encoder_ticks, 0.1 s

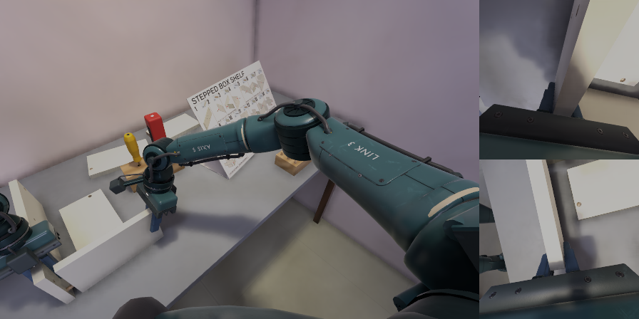R joints 81 7 -107 65 -71 57 -60, 488 60 69, -12 35 -93, 93 36 1, 18. L joints 94 47 -126 89 -73 64 55, 439 279 61, -21 -9 -97, 37 -93 1, 18. Torso joints 405. Base. Head -22 42. Camera 107 -31 580, 69 -28 -67, -37 -93 0
2973,2125,825,2792,1243,2694,1363,18,3120,2580,615,3058,1219,2774,2676,18,405,0,0,2048,1799,2526

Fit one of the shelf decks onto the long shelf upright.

2965,2122,830,2783,1252,2701,1345,0,3118,2584,618,3060,1220,2761,2677,0,405,0,0,2048,1799,2526
